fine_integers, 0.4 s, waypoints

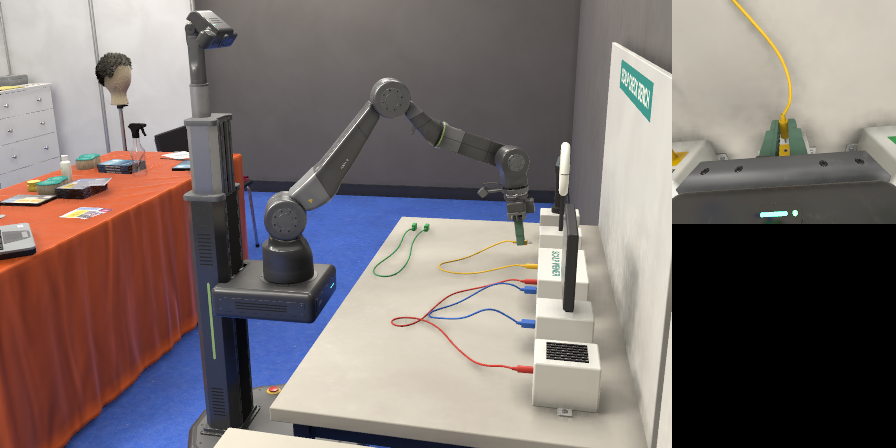R 700 117 852, 14 0 -99, 3 100 0, 12. Base. Camera 690 -1828 1472, -24 93 -28, 97 25 -3
70049,11704,85232,397,30041,27,1153,0,0,0

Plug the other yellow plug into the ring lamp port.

71253,11382,85215,529,29964,22,35,-3,-10,0
